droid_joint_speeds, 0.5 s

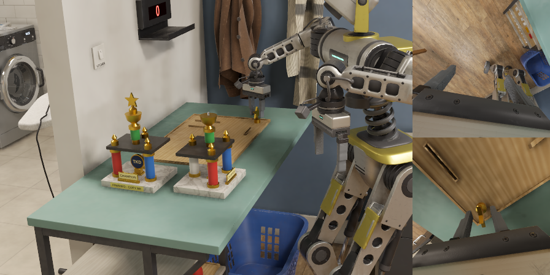R joints 91 119 -116 96 -94 65 -50, 156 -607 46, 0 0 -100, 47 -88 0, 40. L joints 121 88 -111 128 97 -98 40, 308 350 230, 0 0 -100, 0 -100 0, 110. Torso joints 415. Base. Camera 937 1616 793, -23 -91 -34, -96 26 -5

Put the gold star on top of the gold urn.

[0.01, -0.07, -0.16, -0.07, 0.02, -0.16, 0.00, 0.64, 0.00, 0.00, 0.00, 0.00, 0.00, 0.00, 0.00, 0.00, 0.000, 0.000, 0.000, 0.000]
